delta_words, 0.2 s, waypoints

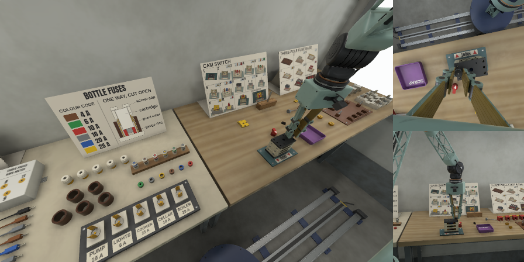R 443 476 447, 0 100 0, -99 0 -11, 23. Base. Camera 602, 0 72 69, 100 0 0

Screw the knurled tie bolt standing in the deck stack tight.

R right 0 open 10 B500500500
